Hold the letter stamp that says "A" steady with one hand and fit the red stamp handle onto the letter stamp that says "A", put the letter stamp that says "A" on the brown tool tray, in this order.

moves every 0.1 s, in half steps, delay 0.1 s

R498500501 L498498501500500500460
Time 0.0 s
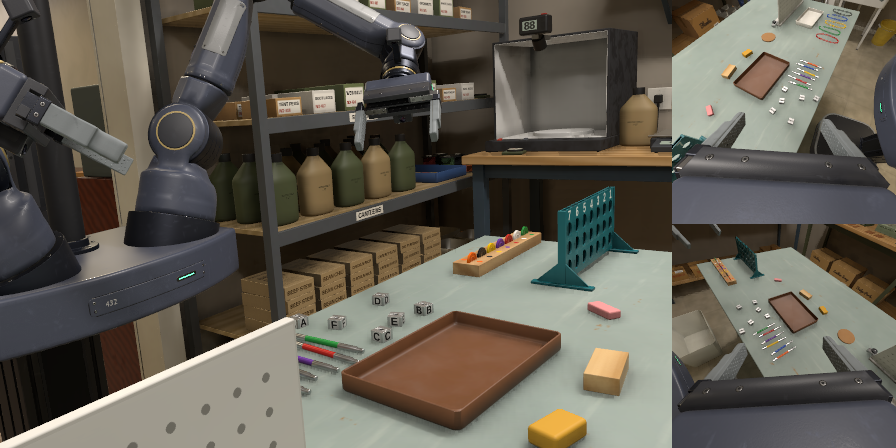C511 R442513410581556513528482406110e342435438 L521519494483566427404507528110e466439550

L496502498500498500460
L492506491503494500460
R497498500 L485514479504490502500
L476522468505484503460
L470530457508476504460
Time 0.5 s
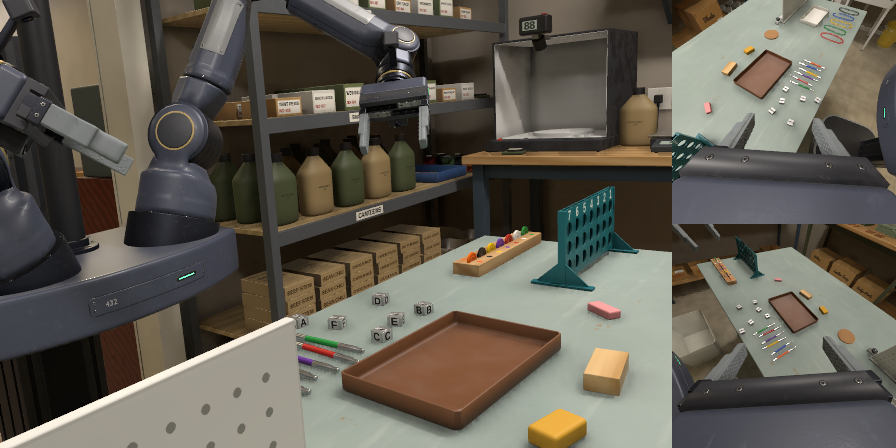C511 R442513410581557513528482406110e342435438 L519521490486567427403505523076e464438549

L464538447511470504460
L459542438512466505460
L459542441512466505500
L459544441511466504500
L459544438511466504500
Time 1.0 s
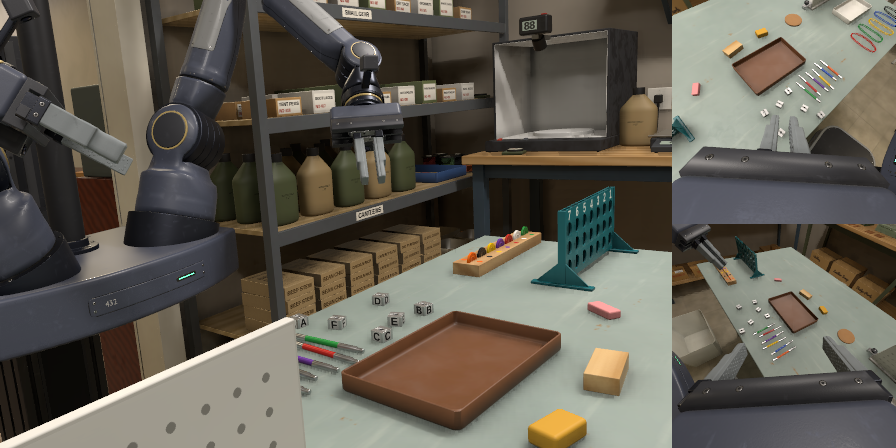C511 R442513410581557513528482406110e342435439 L508534473505575434400499491014e461436547

L460544439512466505500
L459544438512466505500
L463542442511468504500
L464540447509470505500
L465536448509472505500
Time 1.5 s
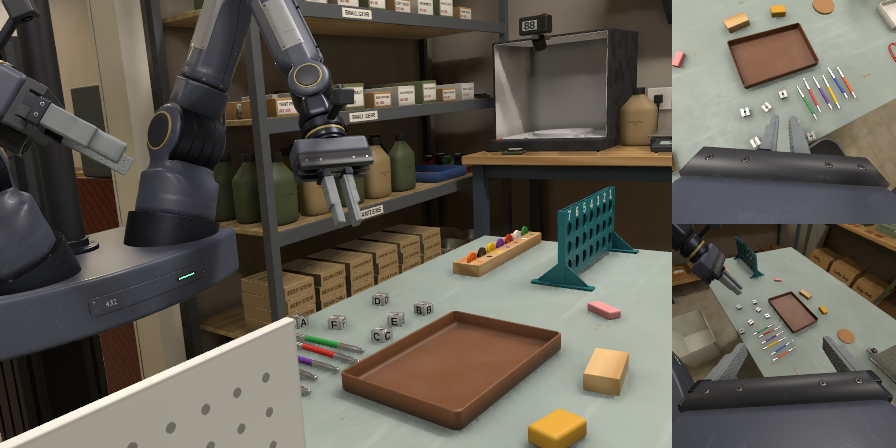C511 R442513409581557513528482406110e342435439 L498546457519582446408496461014e465435530

L463538445511470504500
L460540442511470504500
L458544439512468505500
L460546439512468505500
L464544444510472502500
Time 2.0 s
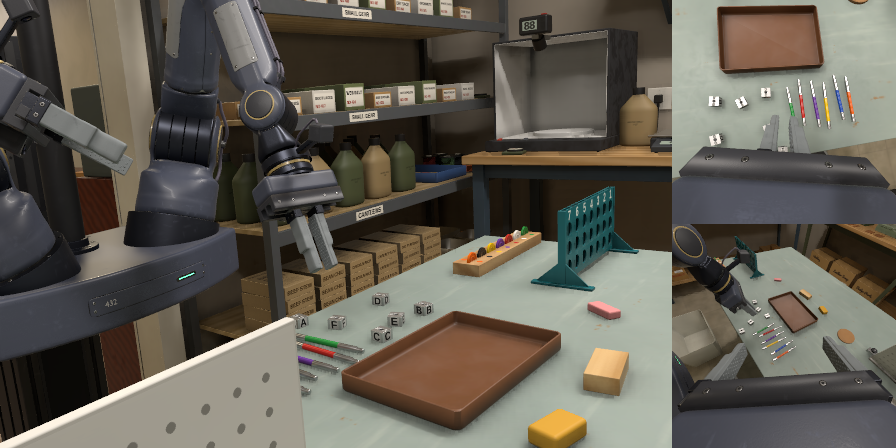C511 R442513409581557513528482406110e342435439 L489556443527588461421498438014e452436501

L473544455507476502500
L480542467505482503500
L491536479504490502500
L497526490
L500514497
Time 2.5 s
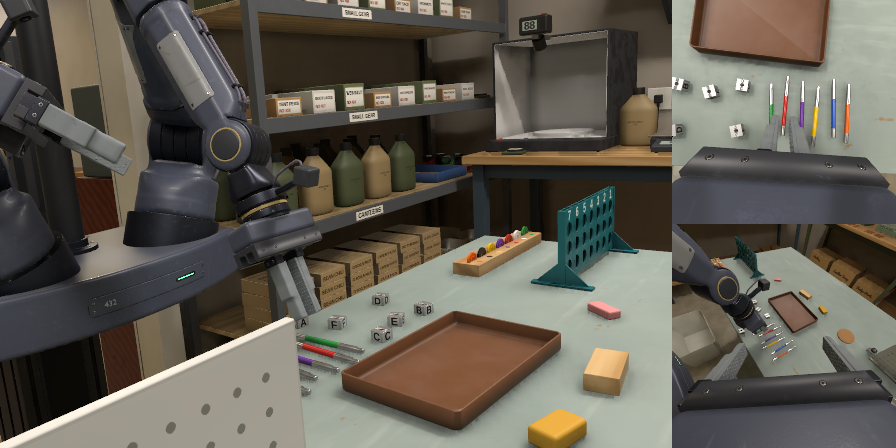C511 R442513409581557513528482406110e342435439 L484568433532591472433500426014e432449474

L500504503
hold
L498500501
hold
hold
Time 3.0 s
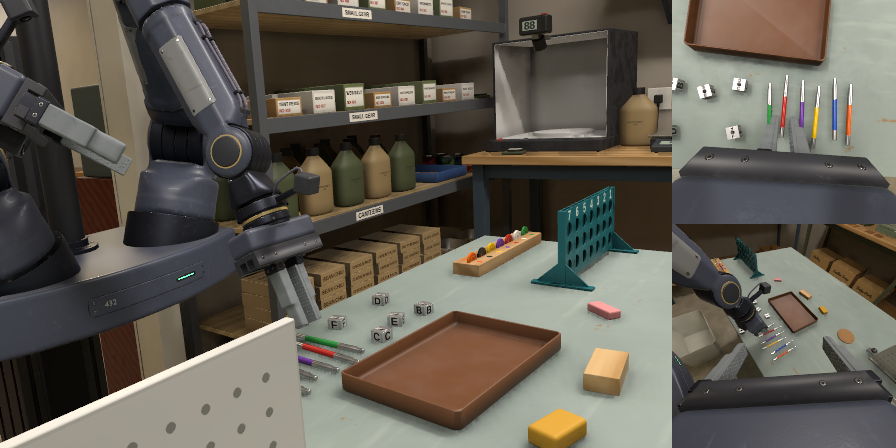C511 R442513409581556513528482406110e342435439 L484569432531591472433500426014e433449473

hold
hold
L500498503
L499496506
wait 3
L500506500
L502512499
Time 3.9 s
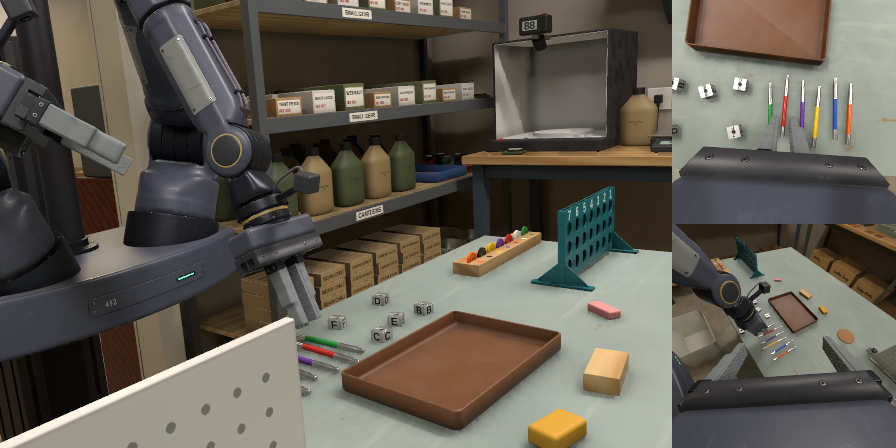C511 R442513409581556513528482406110e342435438 L484569433531591472433500426014e434449473

L504520499
L506526501
L504526499500502500500
L504520499
L502514499
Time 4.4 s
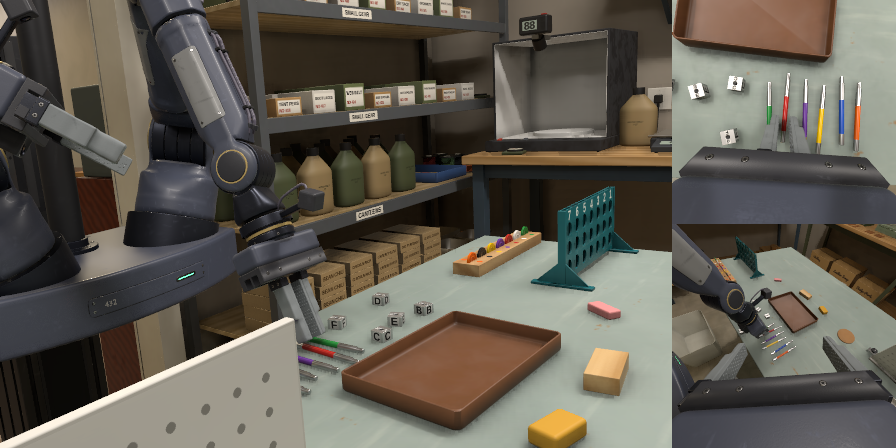C511 R442513409581557513528482406110e342435439 L485575432531591472432500426014e440451472

L500506500
L500502503
hold
hold
L498498501500500500486
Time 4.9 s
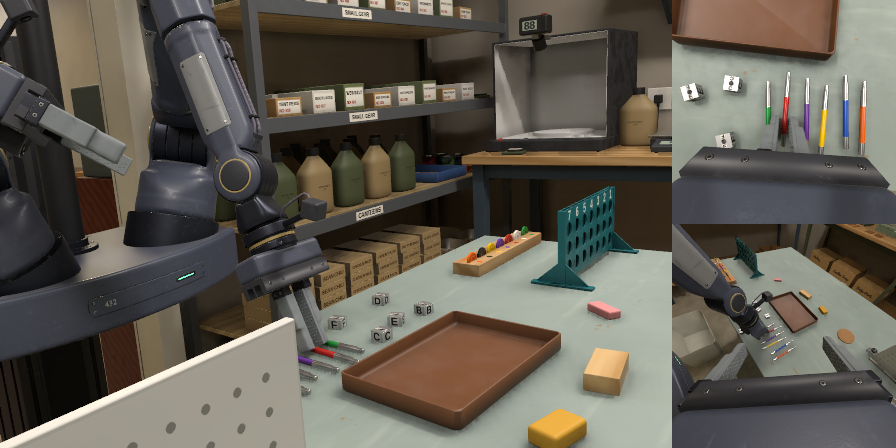C511 R442513409581556513528482406110e342435439 L486577432531591472432500427014e444452471

hold
hold
hold
hold
hold
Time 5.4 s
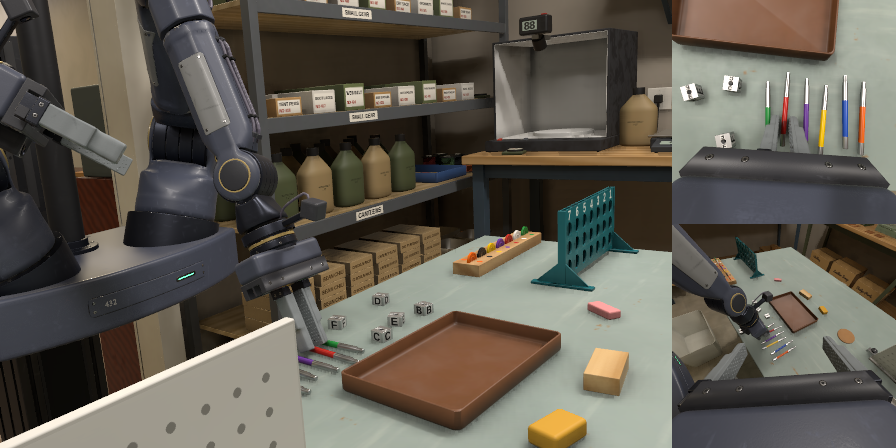C511 R442513409581557513528482406110e342435438 L486577432531591472432500427014e443453471

hold
hold
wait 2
L501482504494502502500
L501460507490506503500
L503434513487518503500
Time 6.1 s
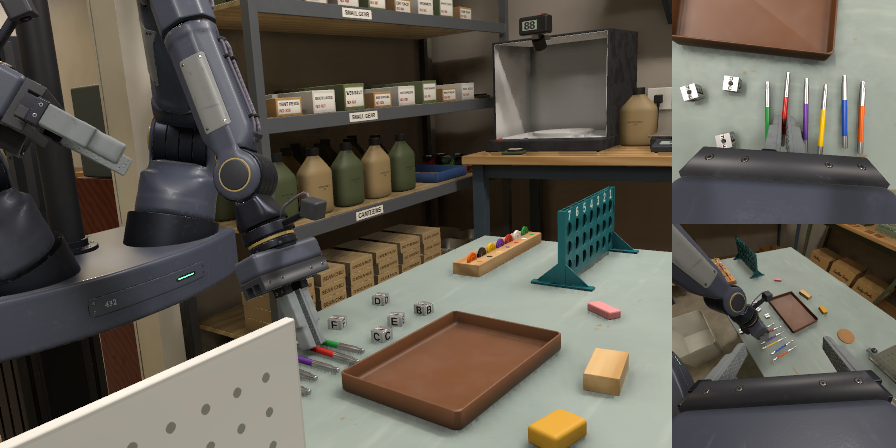C511 R442513409581556513528482406110e342435438 L486574432530590469431498427006e448449476

L502420522487530500500
L506418536486534499500
L508424550485536497500
L510438559485534497500
L510452559486530496500
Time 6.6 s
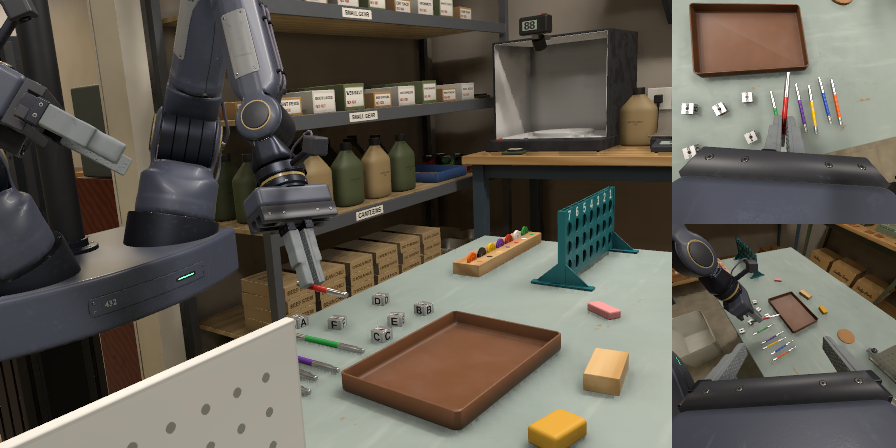C511 R442513409582556513528482406110e342435438 L487555441519585451414491450006e465437512

L510466556487526497500
L508476550489520496500
L509484549489518496500
L507486546492518496500
R500500503500500500460 L510488546492516496500
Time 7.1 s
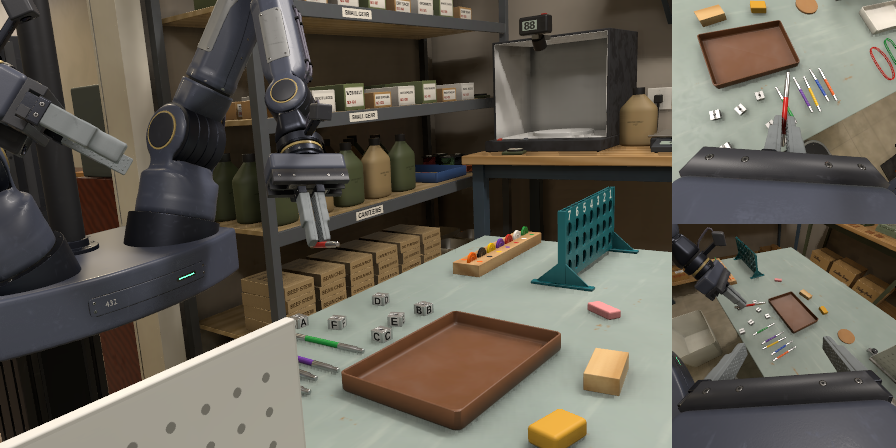C511 R442513409581556513528482406110e342435438 L489548453511579440405490469006e473440536

R502504506500498500460 L508492545489516496500e508524579
R504506507500498500460 L510494546489516496500e503524576
R504508507 L508494545489516496500e495520566
R509516514500496503460 L507496546488520495500e495524566
R519530526501492504460 L507496543482524491500e500536572
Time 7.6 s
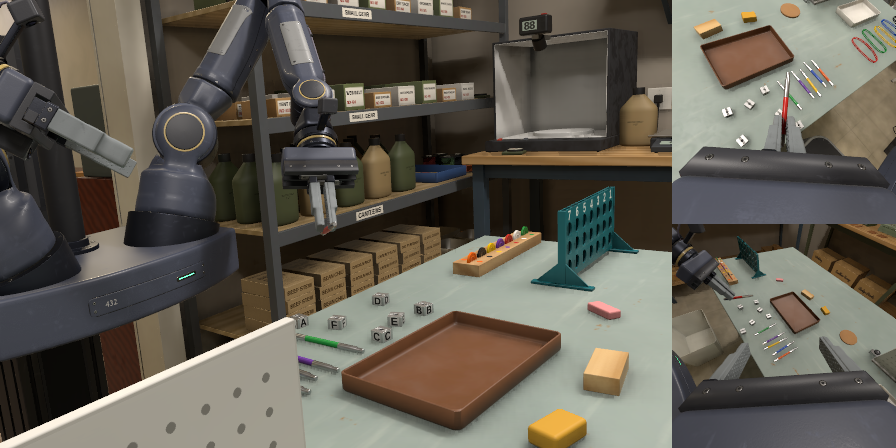C511 R443514411581556514529482406093e343435437 L492545466504573432401492485006e473445556

R530546543502488506460 L507496533485534479500e505538566
R539558553502484509463 L503498516490544459500e506530545
R543564555502482509500 L500500503497552443500e508522525
R543568558503482510500 L498500501500560430500
R542568561503482510500 L498500501497566424500
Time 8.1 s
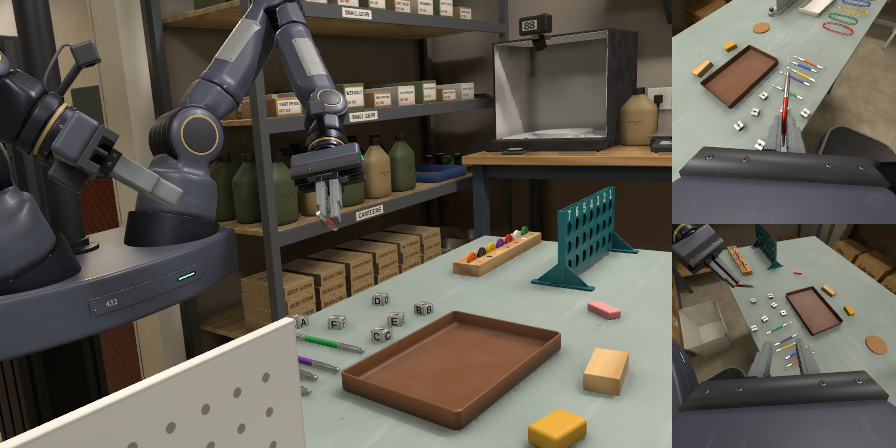C511 R453529423574562526543487411032e363434418 L493545472498566425407527526006e474454571

R545568561502482509500 L498500501496568423500
R545566561502482509500 L500498500498568422500
R544566560502482509500 L500498500499568423500
R544568560502480509500 L497498500498570422500
R544568560502480509500 L497498500498568422500
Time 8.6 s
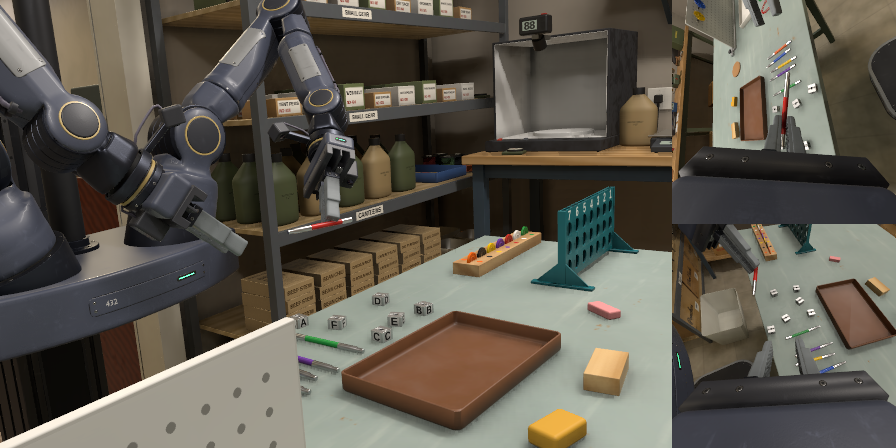C511 R465546438563567538557493418032e388440405 L493545472498566425469571563006e476459576

R540564555504484507500 L497498500497566424500
R536564550502486506500 L497498500498568422500
R532556541501490504500 L498498501498570422500
R523546531501494504500 L496498501498570422500
R512532518501496502500 L497498500496564426500
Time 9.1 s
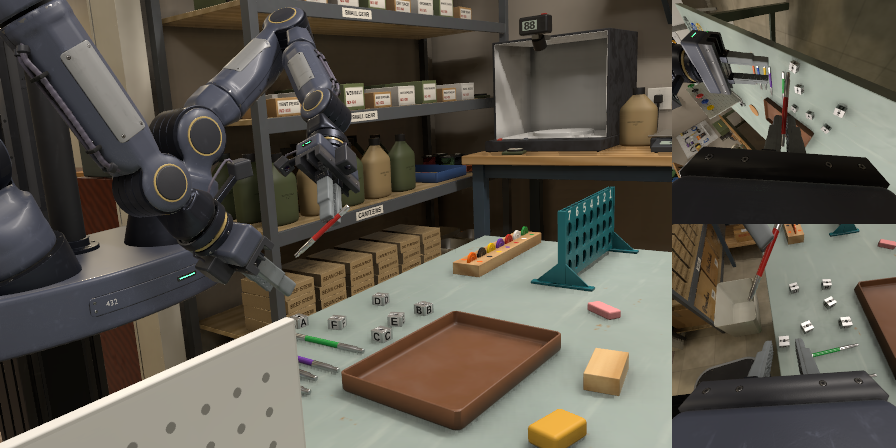C511 R476564452552570548569499427032e416453403 L493545472497566425561560551006e478466582

R505520506 L497498500498556434500
R501510502 L497498500499540452500
L497498500499520477500
hold
hold
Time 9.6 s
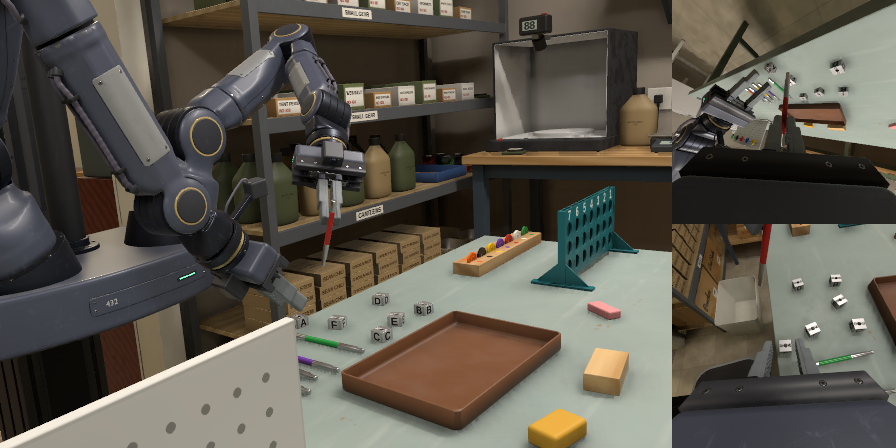C511 R478569455551571549570500429032e422457404 L493545472498566425597520514006e479473586

hold
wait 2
R497498500 L495498497
hold
R497498500
hold
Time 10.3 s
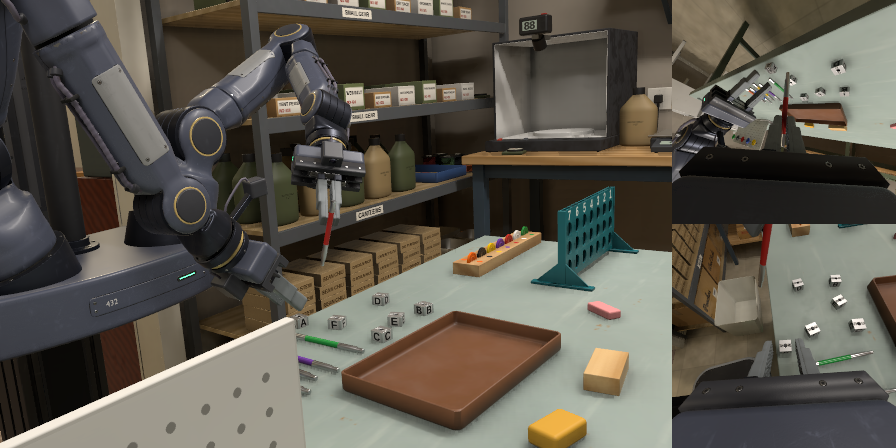C511 R478569455551571549570500429032e422457404 L493545472497566425597520514006e479473585

hold
R498504501 L493500495497504497500
R501510504 L487502487493508495500
R505516506500502500500 L479506478488512492500
R507522505 L473508470484518490500
R507522505 L466510465480522488500
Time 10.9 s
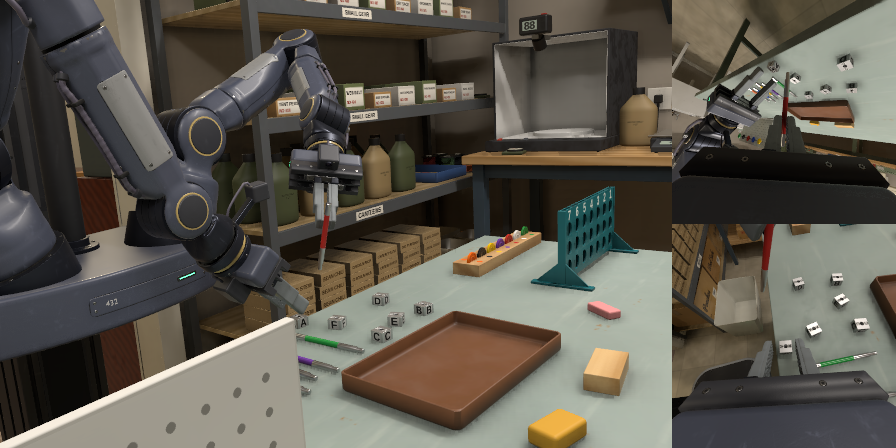C511 R479571456551571549570500428032e424458405 L491546469495562422598517508006e482477585

R507518505 L465510464477524488500
R503512503 L465512464477524488500
R500508503 L468514464479522487500
L471514472483518488500
L478514479488514492500
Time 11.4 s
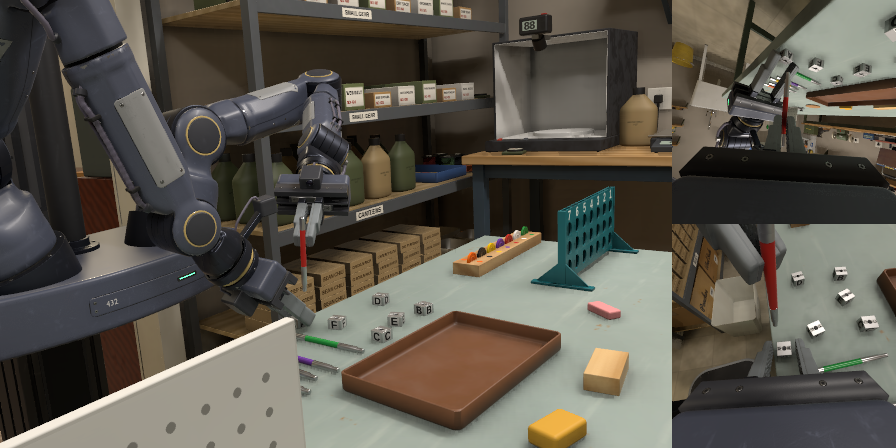C511 R480576457551571549569500428032e429462407 L482549460484547413599505485006e492499585

L487512487493510495500
R497498500 L492510494
hold
L497500500
hold
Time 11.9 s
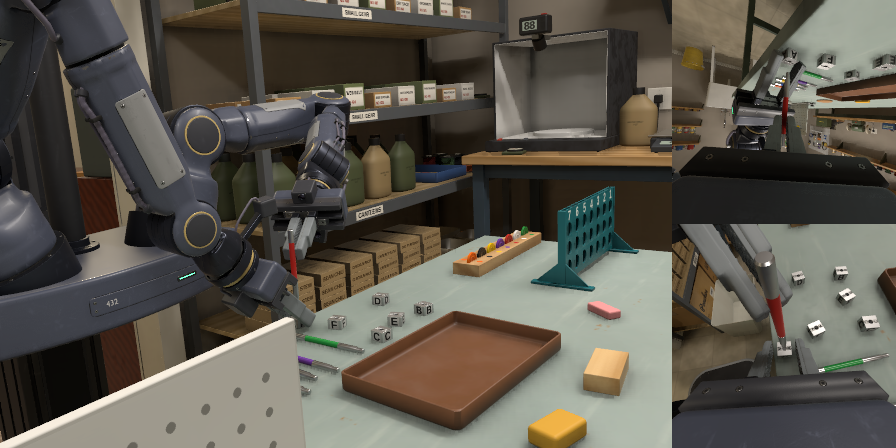C511 R480576457551571549569500428032e429462408 L479553457479542412597501477006e494508584

R497498500500500500468
hold
hold
hold
hold
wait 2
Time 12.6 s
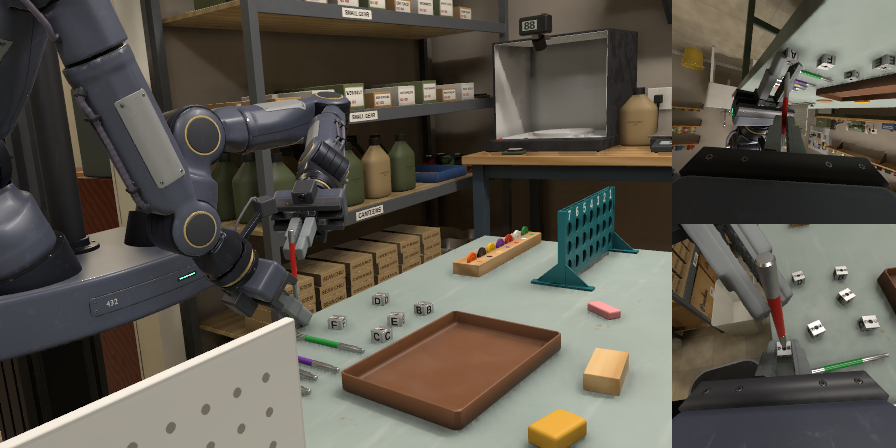C511 R480576457551571549569500428020e429462407 L479553457479542412597501477006e494508584

hold
L497502500
L497506500
L498510501
L498512501498500501500
L497514500
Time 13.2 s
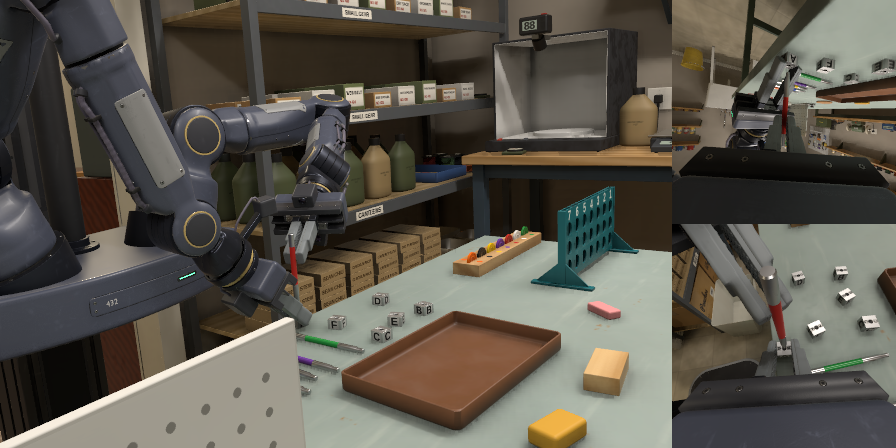C511 R480576457551571549569500428019e429462407 L480555457479542412597501477006e494510584

L497512500
L497510500
L497510500
L497510500
L498512501502500499500
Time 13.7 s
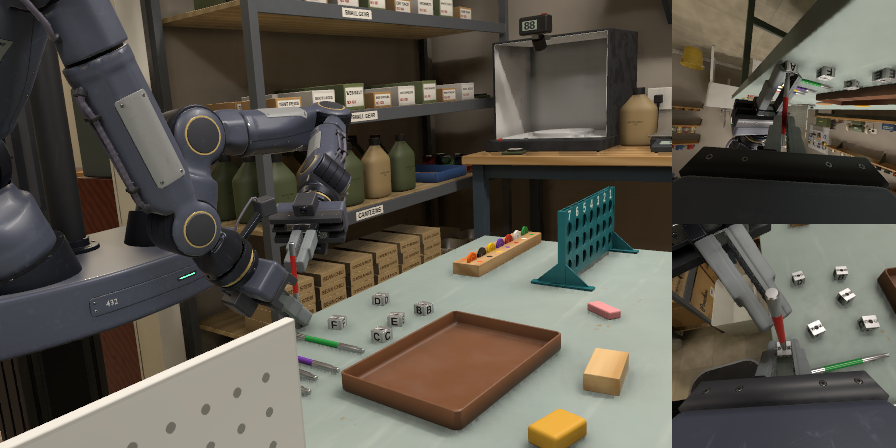C511 R480576457551571549569500428019e429462407 L479557457479541411597501477006e494513584

L498512501
L497510500
hold
hold
L498506501
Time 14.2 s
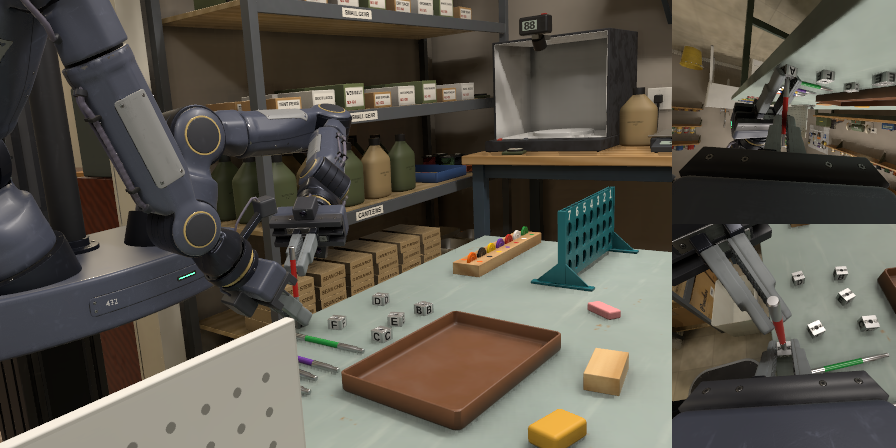C511 R480576457551571549569500428019e429462407 L479559457479541411597500477006e494515584

hold
hold
L498504501
L498502501
L498500501
L498498501
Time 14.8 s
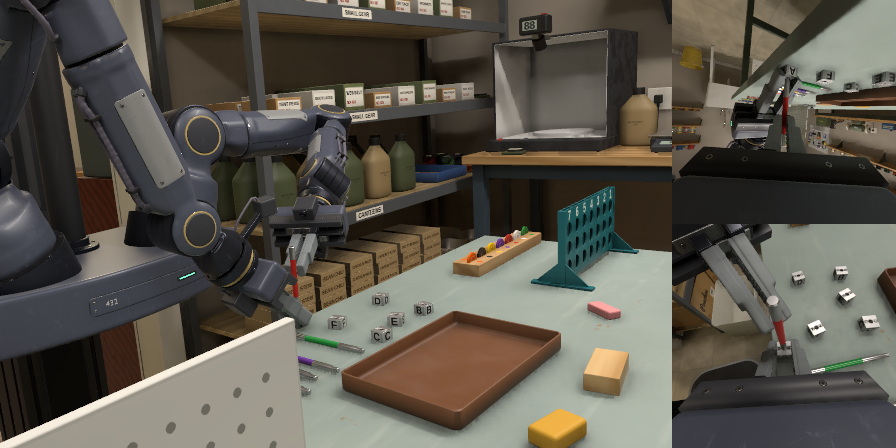C511 R480576457551571549569500428019e429462407 L479559457479541411597500477006e494515585

hold
L497498500
hold
hold
hold
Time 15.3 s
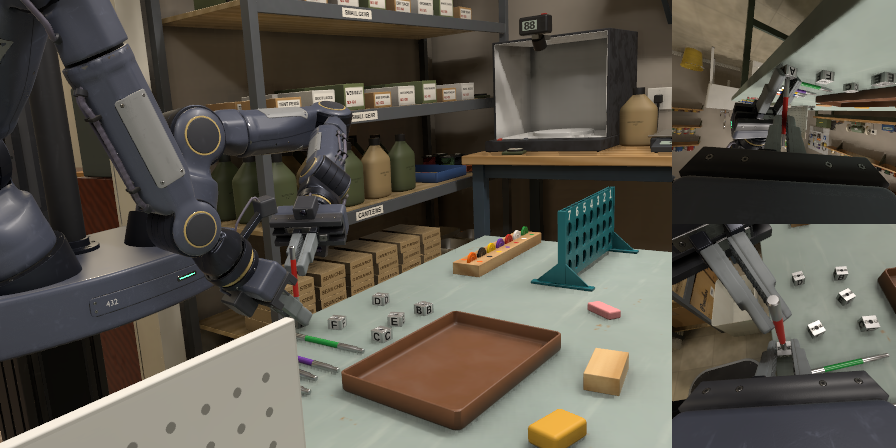C511 R480576457551571549569500428019e429462407 L479559457479542412597501477006e494513584

R497500500500500500517
hold
hold
hold
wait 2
R496496498 L499494498
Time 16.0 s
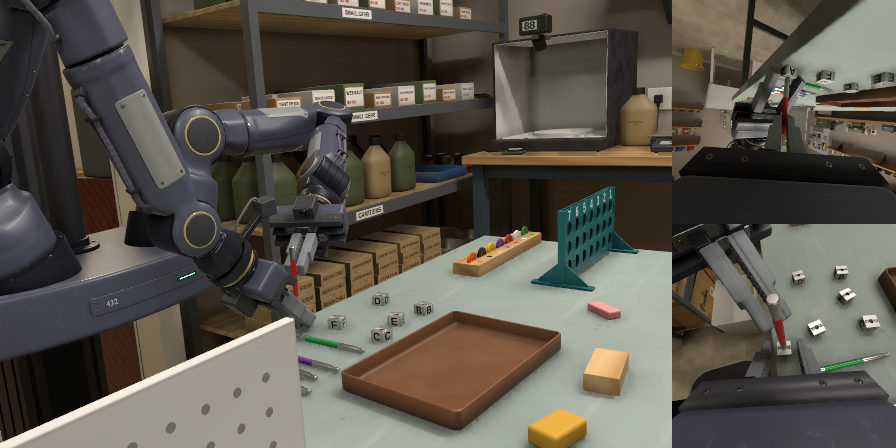C511 R480576457551571549569500428036e429462407 L479559457479542412597501477006e494513584

R493492495 L497488500
R488482489 L497476500e498498501
R478472482 L499464498
R469460471 L505454493
R460446463 L514450483
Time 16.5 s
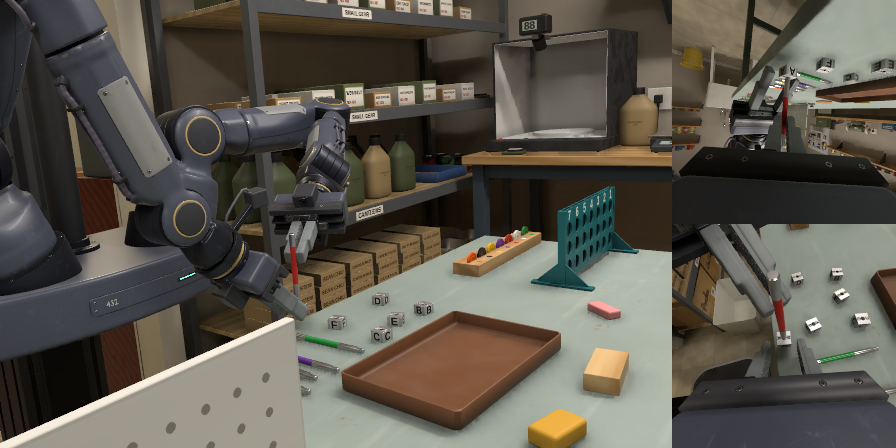C511 R477571454551571549569500428036e425459405 L480553457479542412597501477006e494511585

R457442460 L529458469498498501500
R458444462 L544472456498494501500
R465454467 L559484443499494498500
R475470479500500500500 L567492434499494498500
R487484490 L574496429500492500500
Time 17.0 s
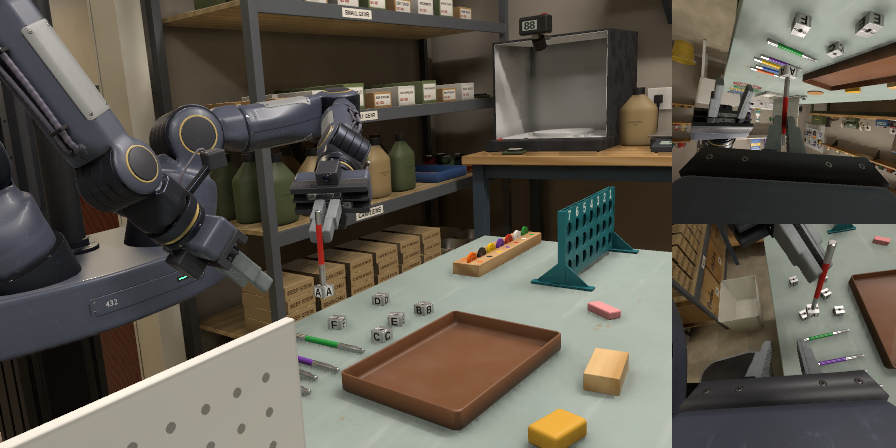C511 R467557444551571549569500428036e404448401 L492545445482541411598501480006e500506576

L575498431500492500500
L576498429500492500500
L578500428500492500500
L573502432499492498500
L564508439499492498500
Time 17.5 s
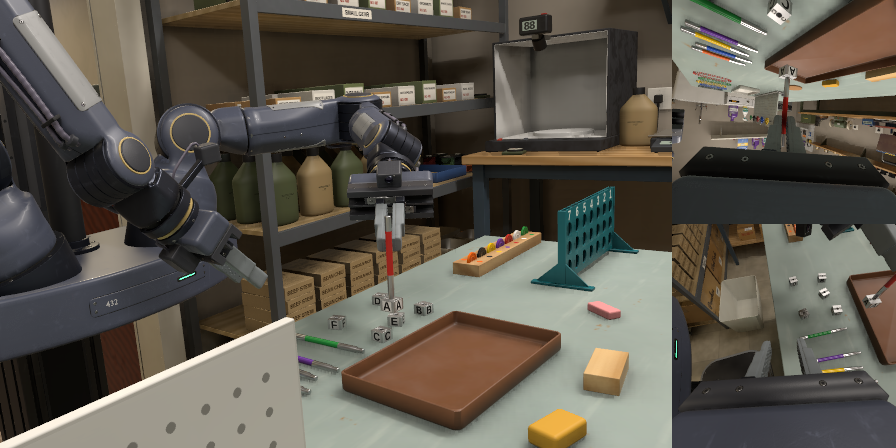C511 R466556443551571549569500428036e401446402 L512545426487541410599501486006e510510558

L553516448
L539530463502496499500
L525538480502496499500
L511540491
R496498501 L503536497
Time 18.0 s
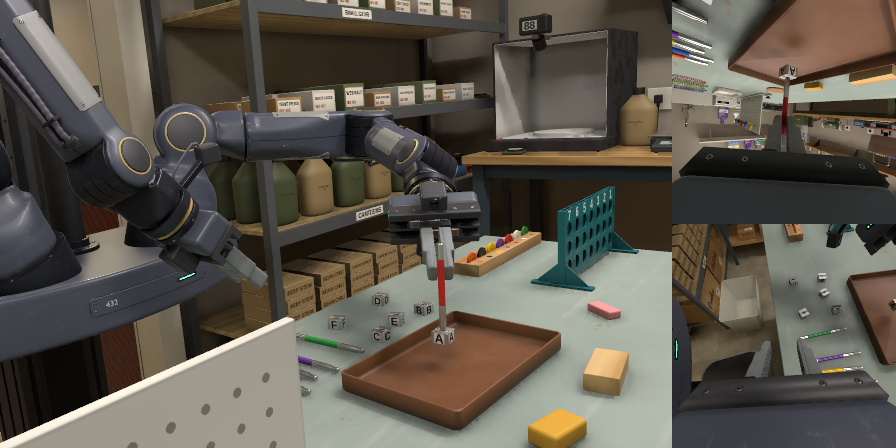C511 R466556443551571549569500428036e401446402 L524552415491542410600501490006e513517545

L498526501
L498516501
L498508501
hold
hold
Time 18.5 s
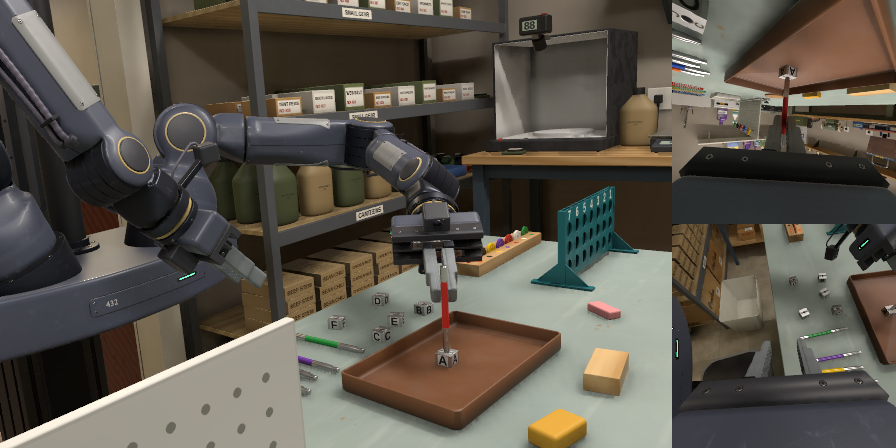C511 R466556443551571549569500428036e401446402 L524558415491541409600500491006e513522544

L498500501500500500530
hold
hold
hold
hold
hold
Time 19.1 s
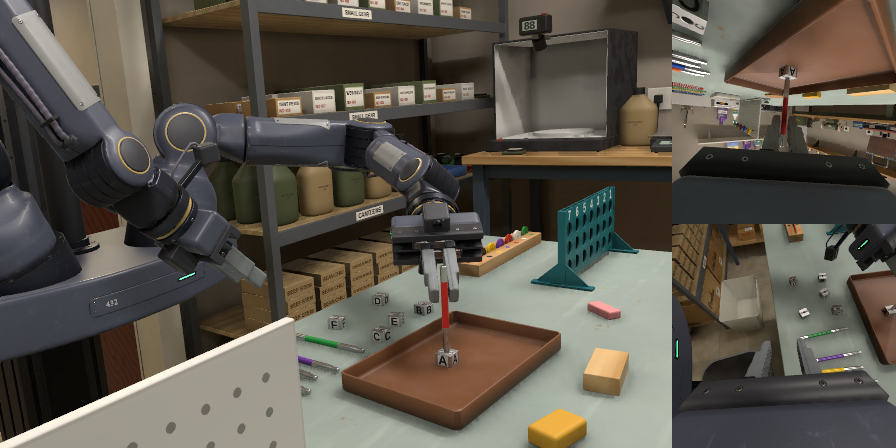C511 R466556443551571549569500428036e401446402 L524558415491541409600501491025e513522544

hold
hold
L497496503
L499494508
L500490518
L500482531
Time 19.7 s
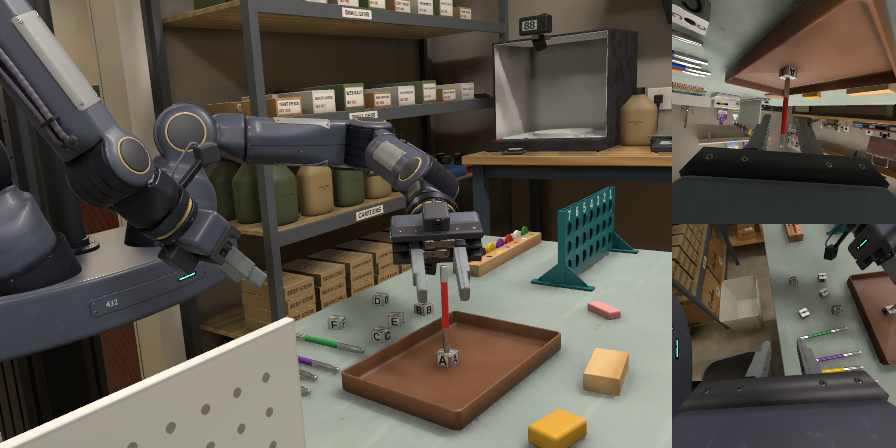C511 R466556443551571549569500428036e401446402 L524558416491542409600501491036e513522545

L501470546e490492544
L506460557e486488553
L504456561e485484551
L503454554e484482550
L502462543e486488537
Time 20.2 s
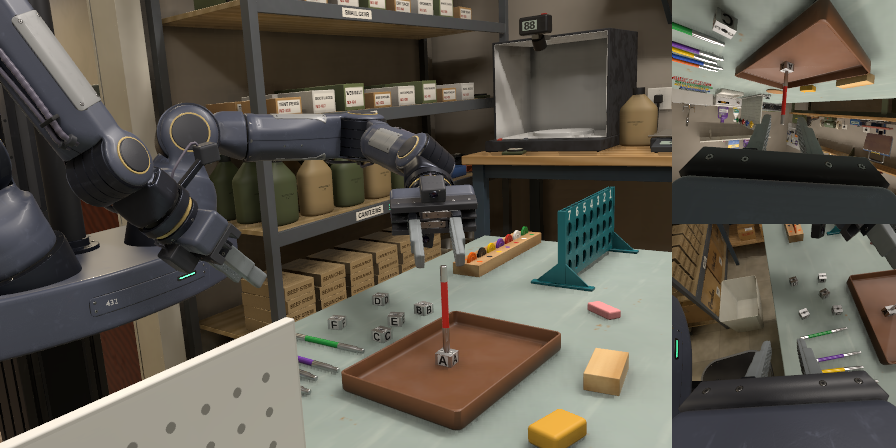C511 R466556444551571549569500428036e401446402 L525550428491542409600501491036e510518557

L500472528
L498486517
L498492507
hold
hold
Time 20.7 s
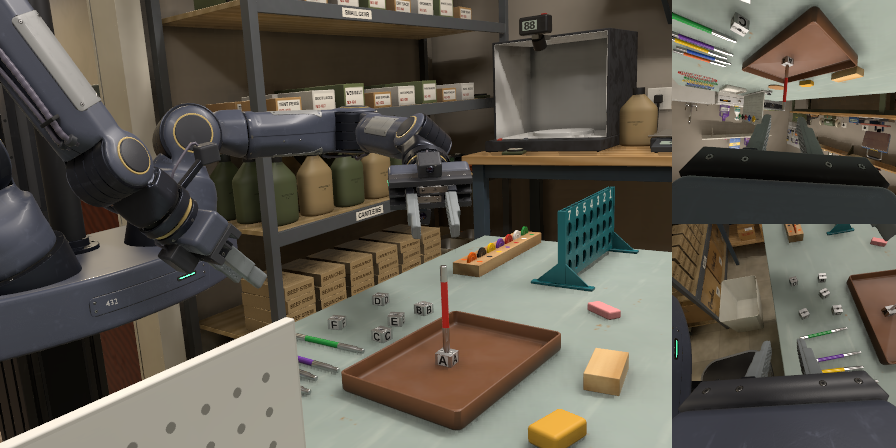C511 R466556443551571549569500428036e401446402 L526544436491542409600501491036e507516563

hold
hold
hold
hold
hold
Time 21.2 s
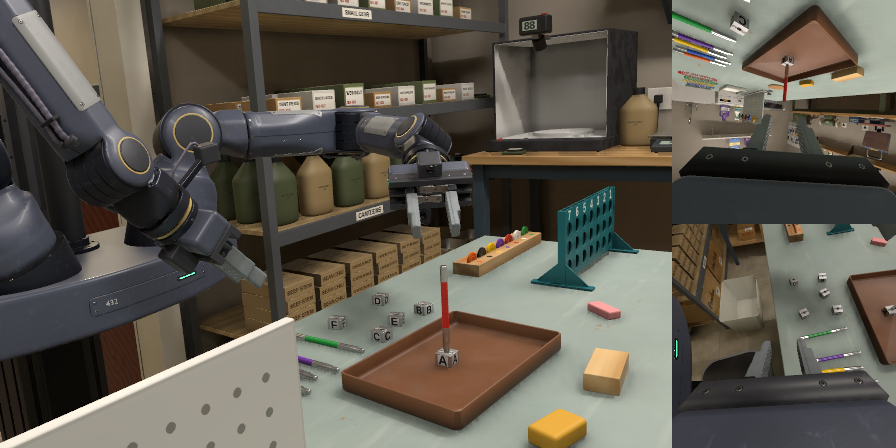C511 R466556444551571549569500428036e401446402 L526544435491541409600501491036e507516563

hold
hold
hold
hold
hold
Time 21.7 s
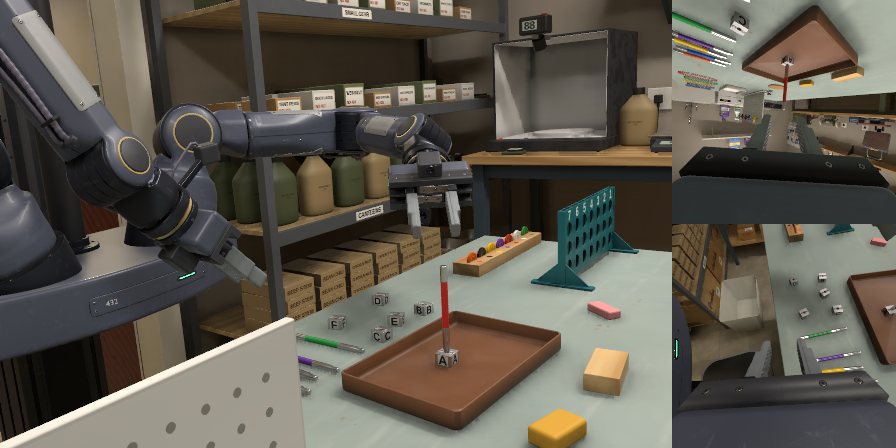C511 R466556444551571549569500428036e401446402 L526544435491541409600501491036e507516563

done
